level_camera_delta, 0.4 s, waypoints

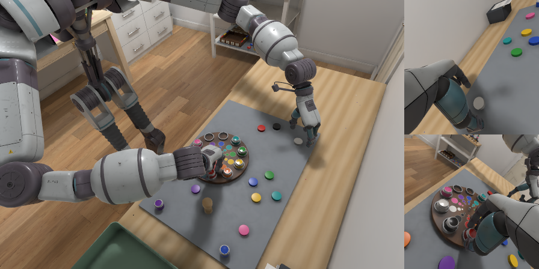R -36 789 492, 0 100 0, 56 -1 83, 27, tips 22 34 153, 31 82 155, 6 81 154. L 333 788 642, 0 100 0, -36 0 93, 56, tips 22 -4 153, 21 -107 154, 8 -54 93. Base. Camera 846, -6 76 65, 100 8 0

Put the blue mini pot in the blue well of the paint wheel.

R500488498500502500519t500491500i499510500m500510500 L500500500500500500477t502482482i502512486m500500500 B500500500
